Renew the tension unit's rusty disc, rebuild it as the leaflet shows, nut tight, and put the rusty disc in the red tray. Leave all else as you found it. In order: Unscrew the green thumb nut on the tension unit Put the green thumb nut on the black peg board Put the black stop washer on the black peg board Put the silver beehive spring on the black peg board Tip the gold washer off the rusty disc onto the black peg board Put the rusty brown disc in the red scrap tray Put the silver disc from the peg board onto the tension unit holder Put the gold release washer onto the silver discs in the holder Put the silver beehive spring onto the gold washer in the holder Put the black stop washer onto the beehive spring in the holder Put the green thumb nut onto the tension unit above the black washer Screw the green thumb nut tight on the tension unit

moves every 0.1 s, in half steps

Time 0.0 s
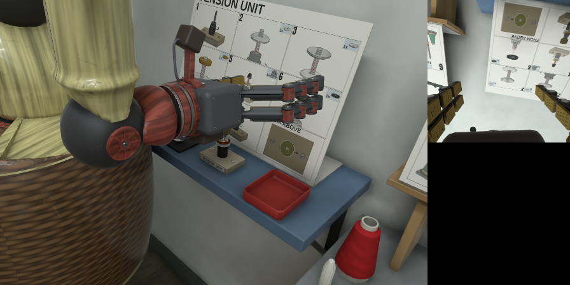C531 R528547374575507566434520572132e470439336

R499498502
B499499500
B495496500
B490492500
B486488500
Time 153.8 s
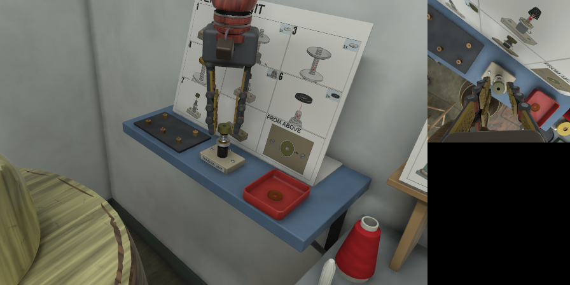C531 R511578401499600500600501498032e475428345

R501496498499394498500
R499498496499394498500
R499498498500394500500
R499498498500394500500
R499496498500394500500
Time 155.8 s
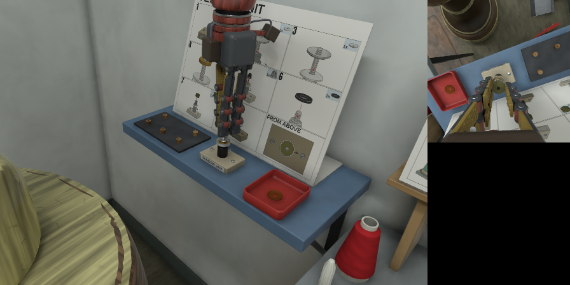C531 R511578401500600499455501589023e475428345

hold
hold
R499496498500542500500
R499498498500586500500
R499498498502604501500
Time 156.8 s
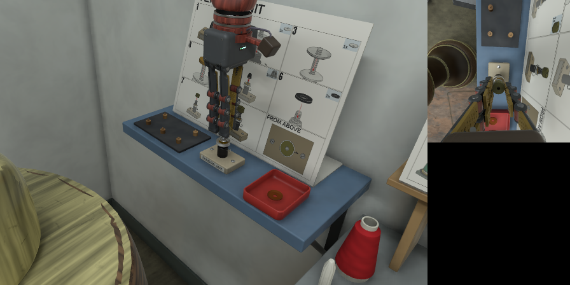C531 R511578401500600499565501576023e475428345

R500496500501604502500
R500496500501604502500
R500496500502604499500
R502498499502604501500
R502496499502602501500
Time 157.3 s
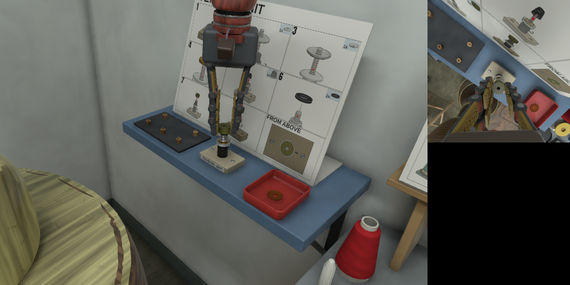C531 R511578400500600499598500481023e475428345

R502496499502602499500
R502496499502604499500
R502496499502604501500
R502496499502604501500
R502496499502604499500
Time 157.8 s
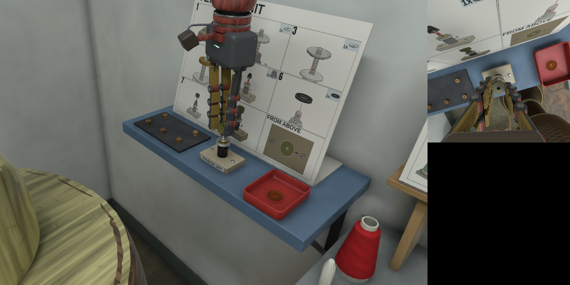C531 R510578401500600499541500409023e475428345

R502496499502604499500
R502496499502604499500
R502496499502604499500
R502496499502604499500
R501496498502604499500
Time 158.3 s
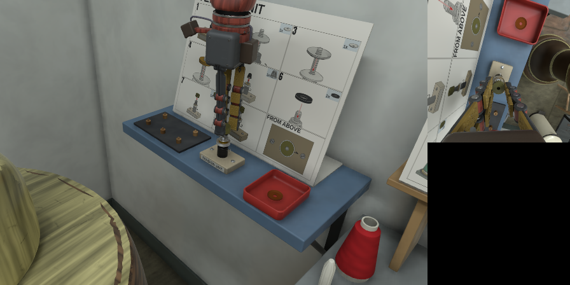C531 R510578401500600499448499414023e475428345

R501496498502602499500
R501496498502594499500
R501496498502584499500
R501496498502574499500
R501496498502566499500
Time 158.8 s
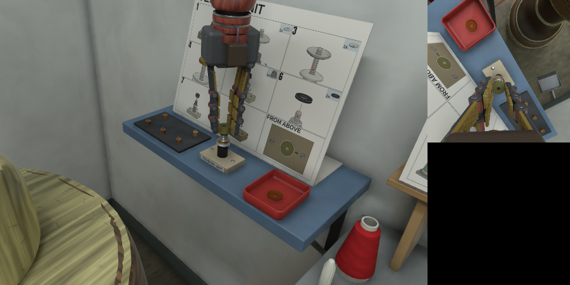C531 R510578401500600500402500479023e475427345

R501496498502558499500
R501496498500550500500
R501496498500542500500
R502496499500536500500
R502496499502532499500
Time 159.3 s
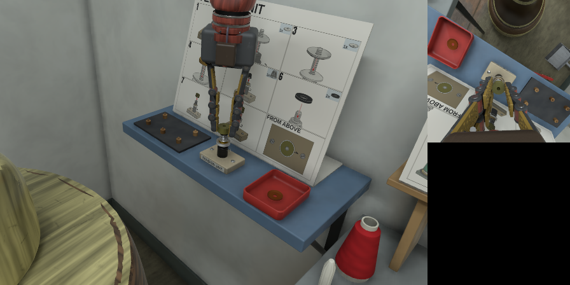C531 R511578401500600500402500522023e475428345

R501496498502526499500
R501496498500516500500
R499496498500506500500
hold
hold
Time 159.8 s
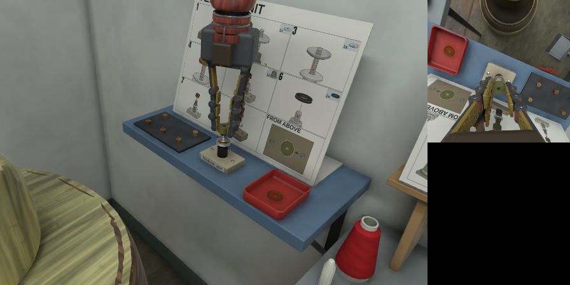C531 R511578401500600500406500533023e475427345

R499496498500500500521
hold
hold
hold
hold
hold
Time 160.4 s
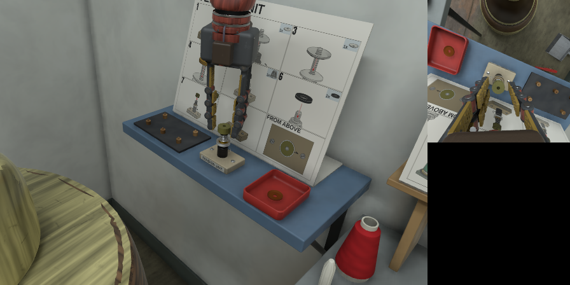C531 R511578401500600500406500533042e475427345

hold
hold
hold
R501498498
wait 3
R499490496
R499480498502500499500
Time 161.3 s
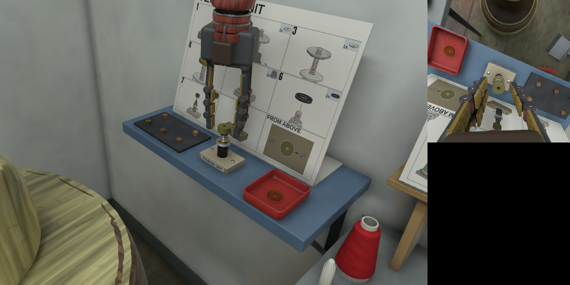C531 R511577401500600500406500533044e475427345

R501468498512496493500
R501460498521492486500
R498448494524488481500
R496438493524488481500
R493432488524488481500
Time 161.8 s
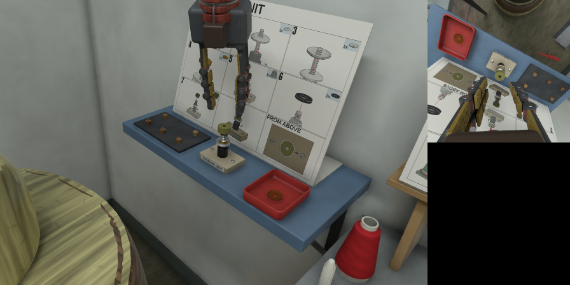C531 R510565400513597520404508526044e465420331

R490430480524490481500
R487428476523490479500
R485430473523490479500
R486438477523490479500
R489450482521490480500e458490435
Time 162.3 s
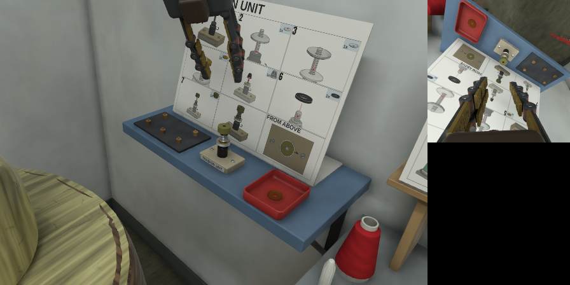C531 R507548395528586543404522520044e449413306

R495466489521490480500e468500451
R498478492521490480500e476506465
R498490494513494486500e487506481
hold
R501496498
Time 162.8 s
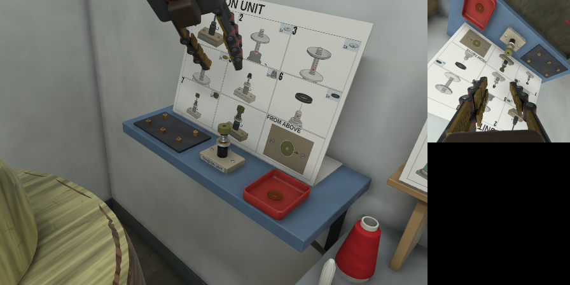C531 R506544394535576554406531517044e444414297

hold
hold
hold
hold
hold
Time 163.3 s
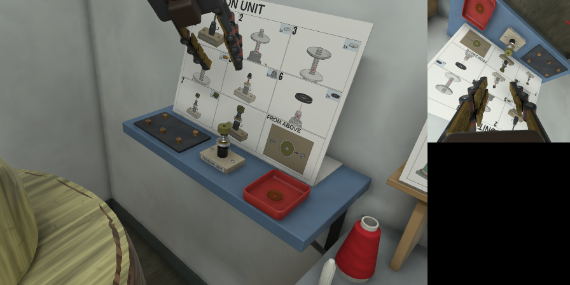C531 R506544394535576554406530518044e444414297

hold
hold
hold
hold
hold
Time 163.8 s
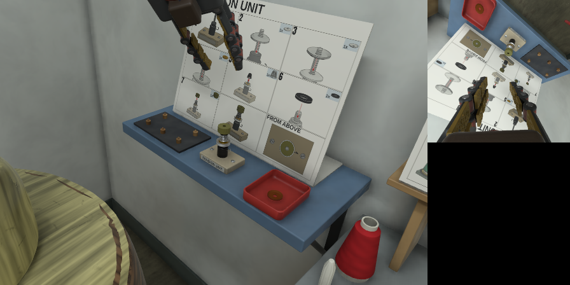C531 R506544394535576554406530517044e444414297

done
